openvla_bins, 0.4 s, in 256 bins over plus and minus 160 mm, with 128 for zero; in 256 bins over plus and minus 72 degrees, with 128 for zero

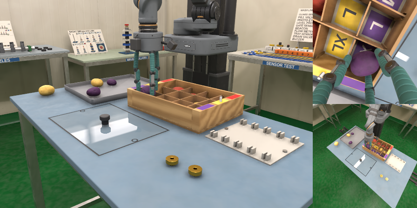R -27 -55 980, 0 95 32, 32 30 -90, 59. Base. Camera 336, 0 -95 -32

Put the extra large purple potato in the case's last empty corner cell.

128 133 130 127 128 128 147 128 128 128
